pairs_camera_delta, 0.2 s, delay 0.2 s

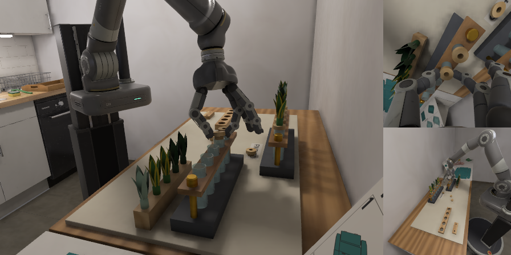R 72 6 703, 9 99 8, 99 -10 10, 25, tips 0 -27 175, 30 95 176, 0 22 177, -30 95 176. Camera 380, -5 -95 -30

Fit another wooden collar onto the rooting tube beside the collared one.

position x=+0 y=+7 z=-1 rotation rx=+9.6 ry=-1.1 rz=+0.8 grip=-14 thumb thumb_x=+0 thumb_y=+20 thumb_z=-7 index index_x=+0 index_y=+0 index_z=+0 middle middle_x=+0 middle_y=-30 middle_z=-14 ring ring_x=+0 ring_y=+0 ring_z=+0
